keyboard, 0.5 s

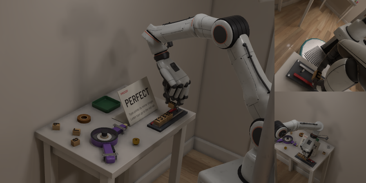R 205 918 1685, -8 100 2, 79 7 -61, 11, tips 21 44 176, 22 88 178, 9 64 89, -15 61 79, -31 60 72. Camera 993, 3 46 89, 100 -6 0

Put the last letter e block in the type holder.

> d6 f6 w4 k2 l1 x11
